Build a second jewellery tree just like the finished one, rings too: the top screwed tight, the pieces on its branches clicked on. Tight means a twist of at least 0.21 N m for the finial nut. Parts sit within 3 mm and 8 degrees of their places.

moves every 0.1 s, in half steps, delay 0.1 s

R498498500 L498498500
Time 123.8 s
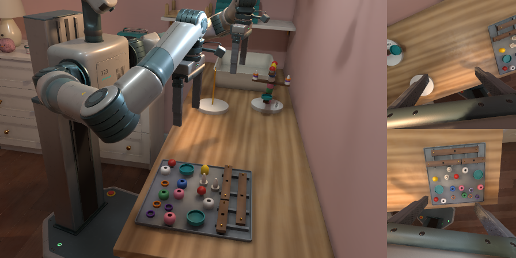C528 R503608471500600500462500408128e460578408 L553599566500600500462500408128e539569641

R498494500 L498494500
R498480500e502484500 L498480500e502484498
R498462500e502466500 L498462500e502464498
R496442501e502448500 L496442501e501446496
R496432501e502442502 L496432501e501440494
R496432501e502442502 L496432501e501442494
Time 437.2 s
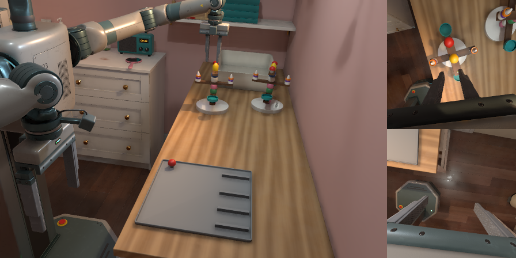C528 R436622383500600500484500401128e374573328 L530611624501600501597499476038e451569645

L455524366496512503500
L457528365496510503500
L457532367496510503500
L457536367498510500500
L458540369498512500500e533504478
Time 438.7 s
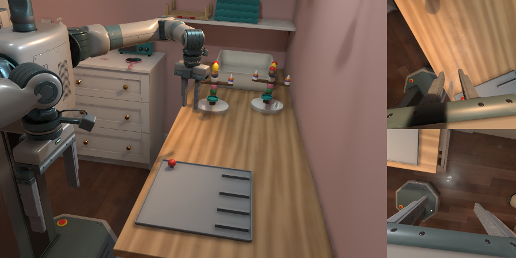C528 R436622382500600500484500401128e374574328 L505637542501600500589500454038e478576623

L459554377498510500500
L461556377498510500500e566530400
L461558377498510500500e563528392
L462558381498510500500
L460560385498510500500
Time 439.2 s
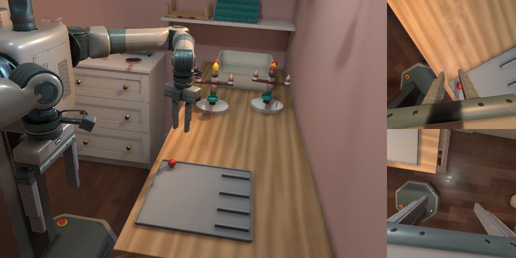C528 R436622382500600500484500401128e374573328 L497650516500600500585500447038e492582601

L464558393498510498500
L469552412498508498500
L479540437
L488524465
L494510487500502500500
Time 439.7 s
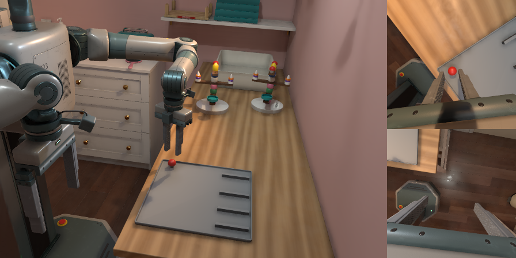C528 R436622382500600500484500401128e374574328 L491660498500600500582499443038e498589583

hold
hold
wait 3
L499498506
hold
hold
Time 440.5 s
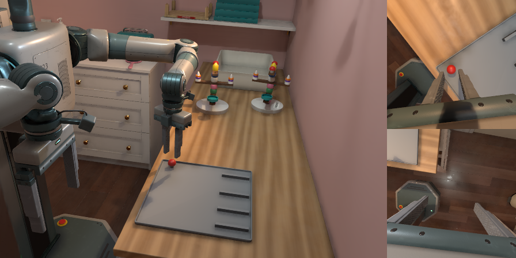C528 R436622382500600500484500401128e374574328 L491660498500600500582500443038e498589583

hold
hold
L500512502500504500500
L500526502500506500500
L500548502500508500500
L498560502
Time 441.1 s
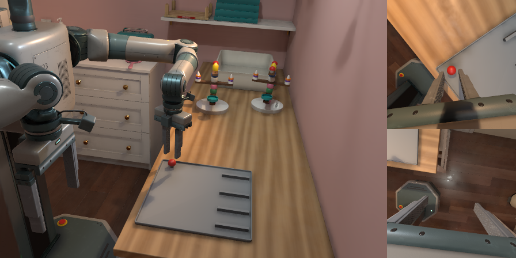C528 R436622382500600500484500401128e374574328 L492663498500600500581500441038e498592583

L498558502498504500500
L498546502
L498526502
L498510502500500500500
hold
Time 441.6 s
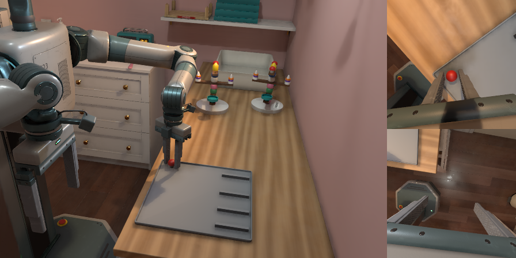C528 R436622382500600500484500401128e374574328 L492673499500600500579500439038e497597583

L500498500500500500475
hold
hold
hold
L498496502
L498484502
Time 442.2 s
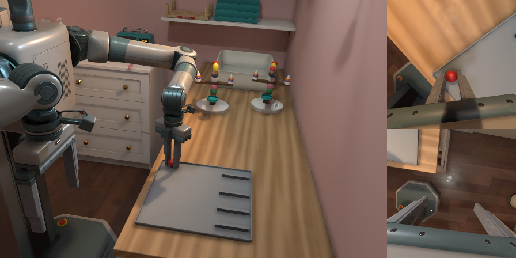C528 R436622382500600500484500401128e374574328 L492673498500600500579500439028e497597583

L499470504
L503460518
L510456537500502500500
L521450565
L529442590500504500500e474454584
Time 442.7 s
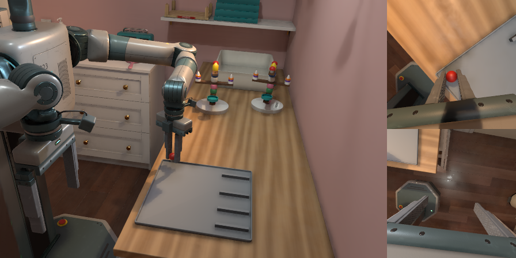C528 R436622382500600500484500401128e374574328 L493666503500600499579500438028e496592588

L534440608500504500500e463448604
L538438615500506500500
L538440617500506500500
L540442617502506500500
L540442619502506500500
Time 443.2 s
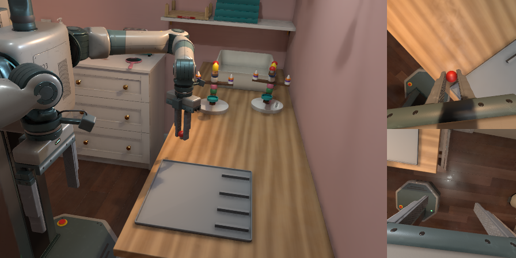C528 R436622382500600500484500401128e374574328 L501653526500600499576499435028e486583611

L540444619502506502500
L540444619500506500500
L538444619500506500500
L538444619e438474567
L538446619502506500500e441472559
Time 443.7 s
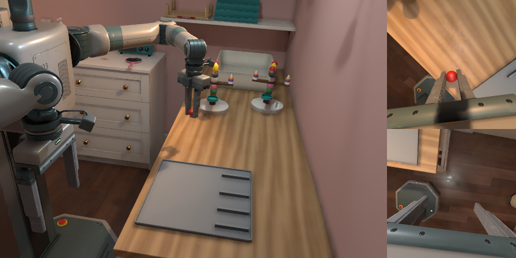C528 R436622382500600500484500401128e374573328 L510641551500600499573499432028e472577628

L541446621502506500500
L541448621502506500500
L540446619502506500500
L538448619
L541448621502506500500
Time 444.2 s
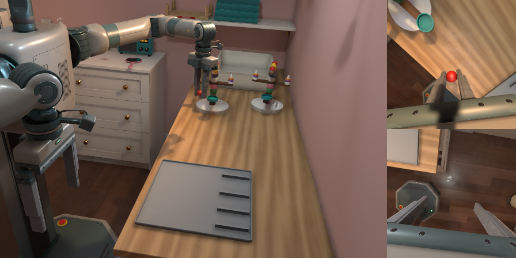C528 R436622383500600500484500401128e374574328 L519631576500600499570500429028e461574638

L541448621
L541450621502506500500e473484519
L541450621502506500500
L541450621502506498500
L540452619502506498500
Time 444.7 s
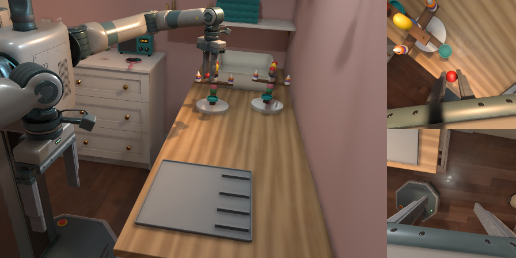C528 R436622383500600500484500401128e374573328 L528620602499600499567500426028e455571642

L538454617502506498500
L537460611
L529472590502504500500
L523484567
L512492536
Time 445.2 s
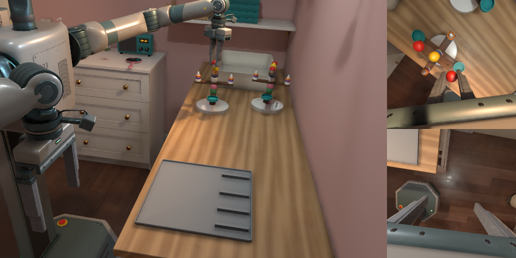C528 R436622383500600500484500401128e374573328 L535613623499600498565499424028e456569642

hold
hold
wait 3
L498498498
L497498496
hold
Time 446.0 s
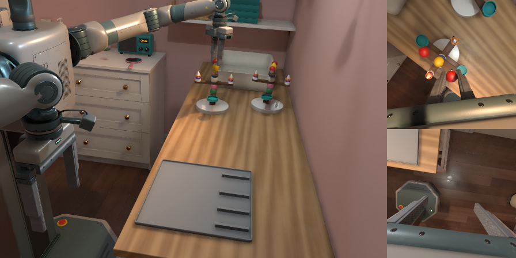C528 R436622383500600500484500401128e374573328 L536613625500600499565500424028e456569642

hold
hold
L498514498
L498528498502500500500
L496540501
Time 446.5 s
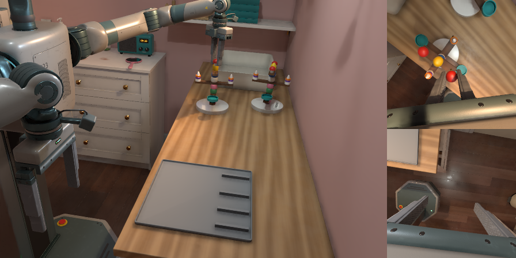C528 R436622383500600500484500401128e374573328 L536614625500600499565500424028e456569642

L496540501
L498532500
L498520500
L498510500
hold
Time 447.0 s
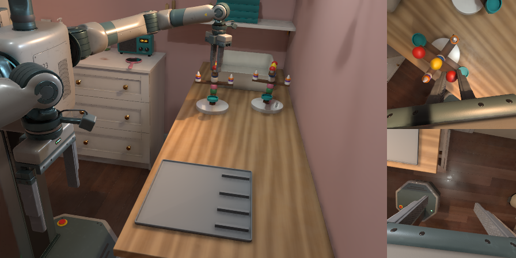C528 R436622383500600500484500401128e374573328 L536621625500600500565500424028e455572643

hold
hold
L498502498
L498506498
L498508498
L498508498
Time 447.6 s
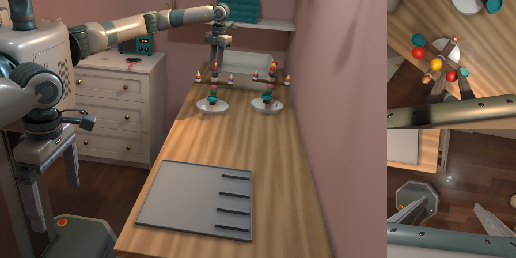C528 R436622383500600500484500401128e374573328 L536622625500600500565500424028e455572643

hold
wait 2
L497500496
L497498496500502500514
L497498496500502500510
L498496498
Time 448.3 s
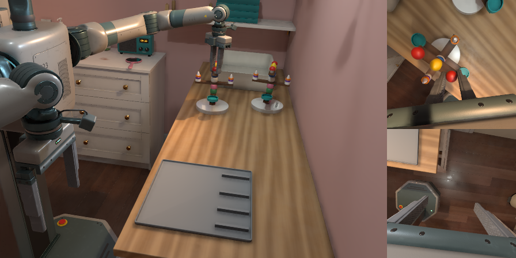C528 R436622383500600500484500401128e374573328 L536623625500600500564500423042e455572643

hold
L496492501
L495478497
L492458487e503480495
L480434465
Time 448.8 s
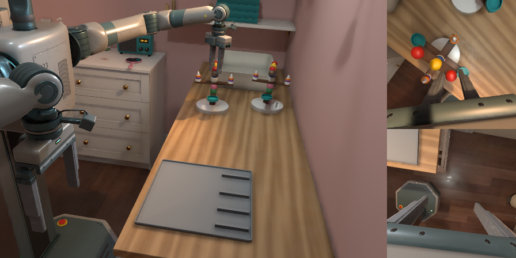C528 R436622383500600500484500401128e374573328 L536621625500600500564500423038e455571643

L468418443
L454414421
L448420407500500500540
L445432400500500500540
L445442402498500500540e509470490
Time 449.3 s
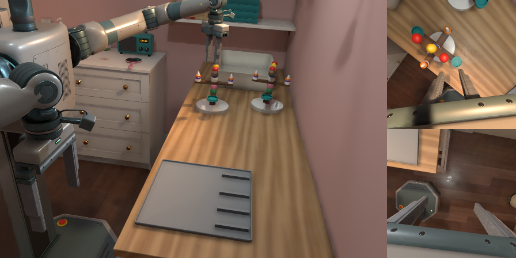C528 R436622383500600500484500401128e374574328 L528605611501600501564500423071e455566642

L453456417498500502521e507468491
L463468437e507470491
L478482463
hold
hold
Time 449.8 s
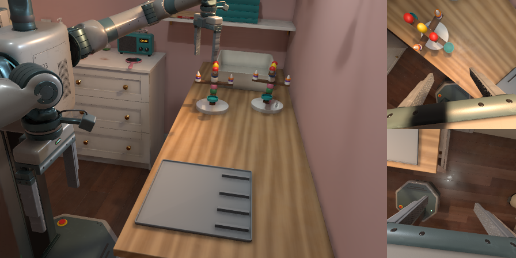C528 R436622382500600500484500401128e374574328 L521597596500600501564500423100e455561641

hold
hold
hold
hold
hold
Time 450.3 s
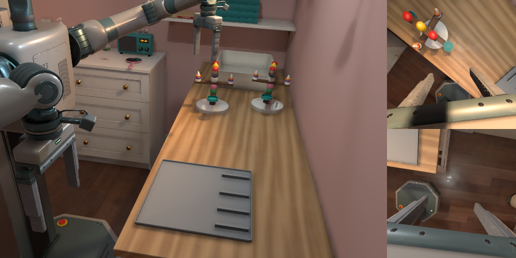C528 R436622383500600500484500401128e374574328 L521597596500600500564500423100e455561641

hold
hold
hold
hold
hold
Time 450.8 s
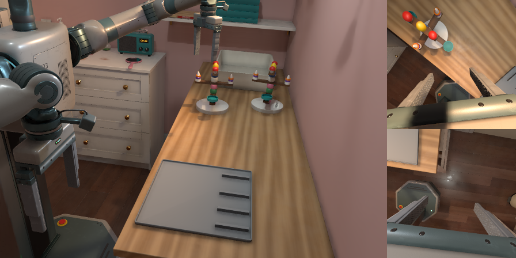C528 R436622383500600500484500401128e374574328 L521597596500600500564500423100e455561641

done
